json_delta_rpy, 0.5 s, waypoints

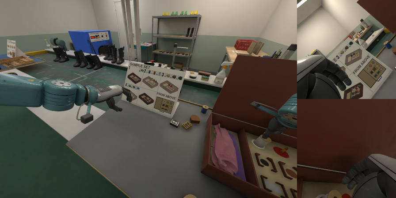R 411 -519 117, -1 -5 -100, 38 -92 5, 43, tips 15 18 125, 21 76 125, 4 76 125. L 500 108 204, 31 -28 -91, -66 62 -42, 41, tips 15 -19 124, 21 -75 125, 4 -75 125. Base. Head 0 37. Camera 161 0 490, 80 0 -60, 0 -100 0

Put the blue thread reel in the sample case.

{"right": {"position": {"x": -0.1, "y": 6.0, "z": 30.6}, "rotation": {"roll": -0.5, "pitch": 0.0, "yaw": 1.5}, "thumb": {"thumb_x": 0.1, "thumb_y": 0.0, "thumb_z": 0.1}, "index": {"index_x": 0.4, "index_y": -0.4, "index_z": 0.0}, "middle": {"middle_x": 0.0, "middle_y": 0.1, "middle_z": 0.0}}, "left": {"position": {"x": 0.1, "y": 0.0, "z": 0.0}, "thumb": {"thumb_x": 0.2, "thumb_y": -0.6, "thumb_z": 0.0}, "index": {"index_x": -0.1, "index_y": 0.5, "index_z": 0.0}, "middle": {"middle_x": 0.0, "middle_y": -0.1, "middle_z": 0.0}}, "base": {"forward": 0.0, "left": -0.1, "turn_left": 0.0}, "head": {"pan": 0.1, "tilt": 0.0}}
